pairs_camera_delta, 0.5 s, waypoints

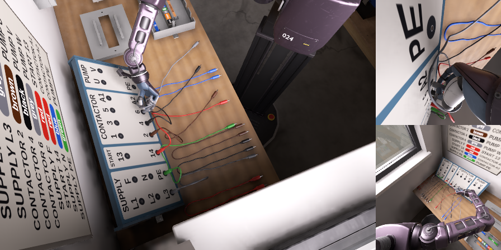R -161 -51 954, -13 99 -5, 65 12 75, 0, tips 11 33 89, 15 52 93, 6 38 52, -9 37 47, -18 35 42. Base. Camera 958, 4 -34 -94

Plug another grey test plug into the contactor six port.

position x=-8 y=+4 z=+3 rotation rx=+0.1 ry=-0.2 rz=+0.3 thumb thumb_x=+8 thumb_y=+24 thumb_z=-19 index index_x=+8 index_y=-30 index_z=-25 middle middle_x=+0 middle_y=+0 middle_z=+0 ring ring_x=+0 ring_y=+0 ring_z=-1 little little_x=+0 little_y=+0 little_z=+0 | base forward=+0 left=+0 turn_left=+0.0
